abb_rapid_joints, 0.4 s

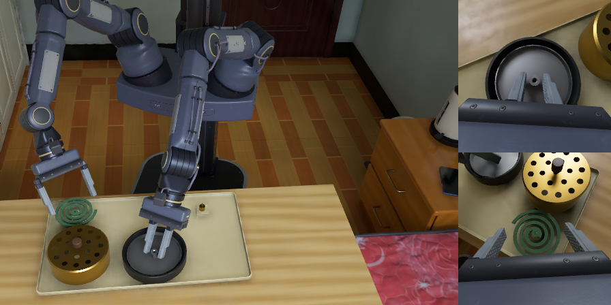R joints 5 51 -6 76 33 33 96, 664 -176 835, 42 46 -78, 74 -68 0, 101. L joints -28 76 -42 60 50 23 146, 745 55 792, 59 -14 -80, -24 -97 0, 28. Torso joints 461. Base. Camera 1510 274 1798, -76 -6 -65, -14 99 7
T_ROB_R: MoveAbsJ [4.6,51.2,-6.0,75.9,32.9,33.0,95.9], vmax, fine, tool0;
T_ROB_R: g_MoveTo 100.8;
T_ROB_L: MoveAbsJ [-28.4,76.3,-42.2,59.6,49.5,22.8,145.6], vmax, fine, tool0;
T_ROB_L: g_MoveTo 27.8;
Set_torso [461.0];
Set_base [0.0,0.0,0.0];

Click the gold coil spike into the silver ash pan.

T_ROB_L: MoveAbsJ [-29.3,75.1,-43.0,60.2,49.1,23.8,146.2], vmax, fine, tool0;
T_ROB_L: g_MoveTo 29.6;
Set_base [-0.1,0.0,0.0];
